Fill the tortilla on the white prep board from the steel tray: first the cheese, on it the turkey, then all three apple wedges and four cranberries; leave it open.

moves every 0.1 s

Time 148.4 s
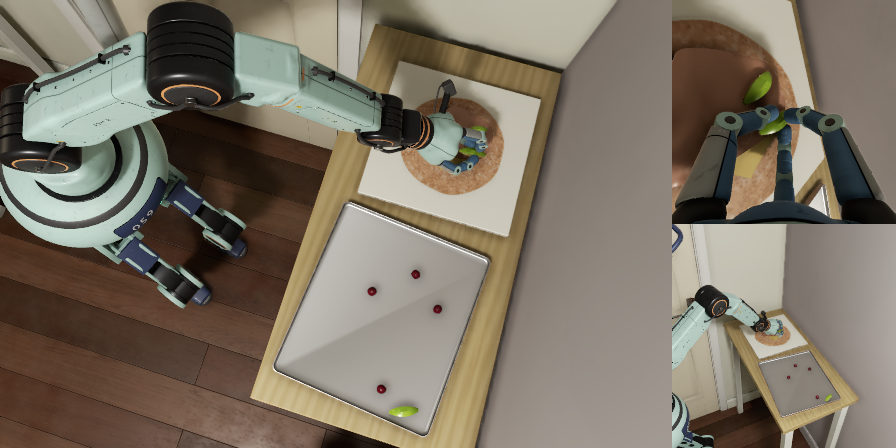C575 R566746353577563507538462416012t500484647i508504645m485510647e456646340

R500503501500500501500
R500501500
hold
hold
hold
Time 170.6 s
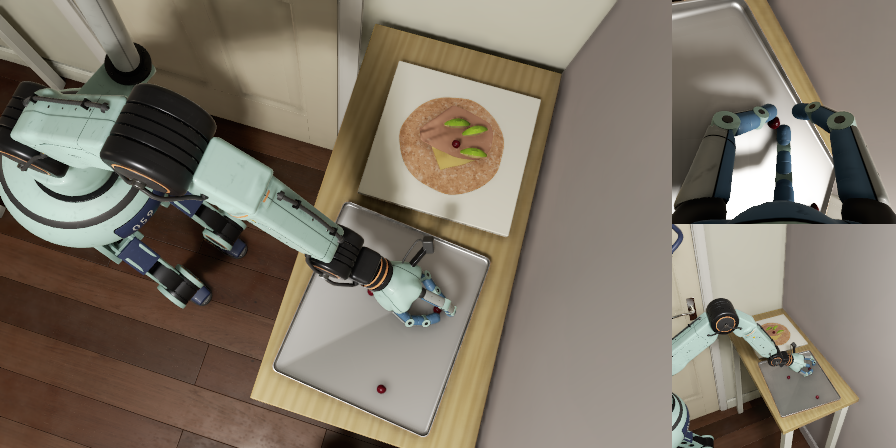C575 R547749277576558470494461408020t500483647i516510647m484509647e449645313

Rt500505500i496497500m505497500
Rt500499500i496497500m500499500
Ri496498500
R500498500t500502499i499500499m503497498
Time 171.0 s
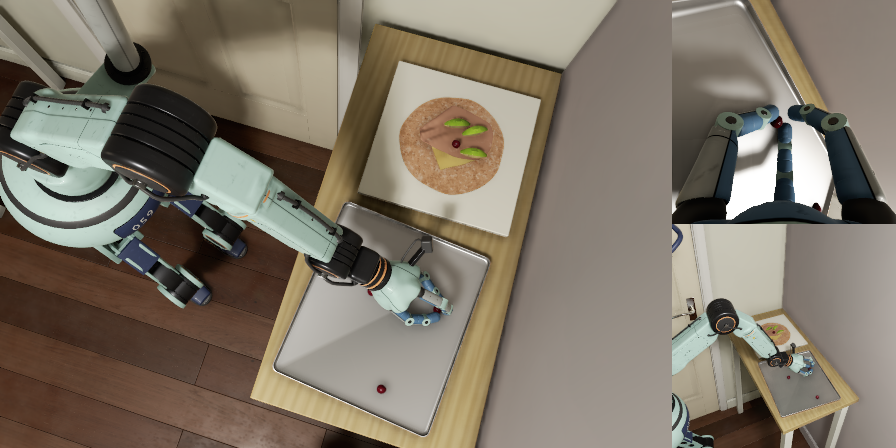C575 R547750278576558470494461408015t500484647i512507647m486509647e449645313

R500494500t500505498i498499498m505496497
R500487500m505496498
R500482500t500504499
R500480500
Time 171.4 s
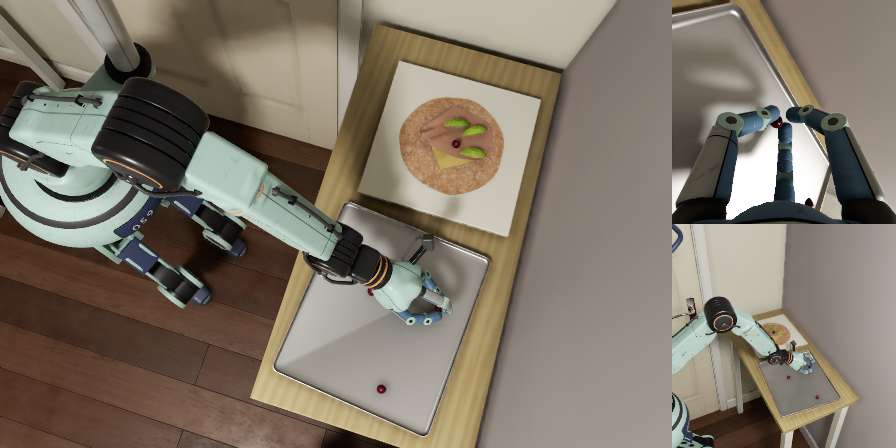C575 R547745278576558470494461408012t500486646i510506645m488509647e447642314

R500483500
R500489500
hold
hold
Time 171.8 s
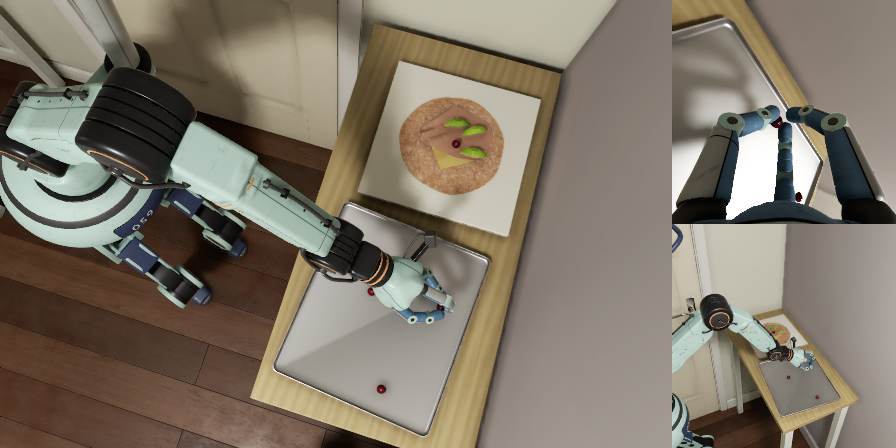C575 R547740278576558470494461408012t500486647i510506645m488509647e445639315

hold
R501498505
R502496512500499500500
R503493524500497500500
